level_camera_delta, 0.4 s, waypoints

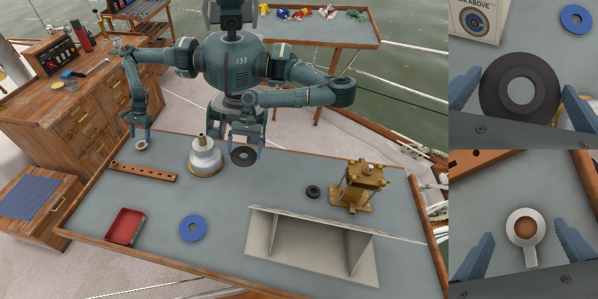R -447 769 778, -17 91 -38, -91 0 41, 77. L 39 675 573, -15 77 -63, -97 1 24, 103. Base. Camera 1724, -4 75 66, 100 5 0

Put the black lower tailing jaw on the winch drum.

R500500500500500500500 L392429571499528500492 B500500500
